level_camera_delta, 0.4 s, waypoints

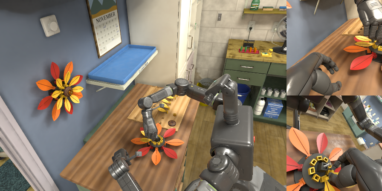R 0 850 762, -7 100 -3, 30 -1 -96, 0, tips 16 37 124, 16 57 125, 7 45 63, -10 43 56, -22 42 51. L -138 857 620, 23 93 30, 45 17 -88, 26, tips 15 -26 124, 24 -68 126, 6 -67 125, -10 -40 66, -21 -39 60. Base. Camera 920, -4 57 82, 100 6 0

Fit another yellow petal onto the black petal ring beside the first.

R499504500499499500500t501510497i502490496m500500500r499500500l500500500 L500500500500500500501t500500500i500500500m500500500r500500500l500500500 B500500500
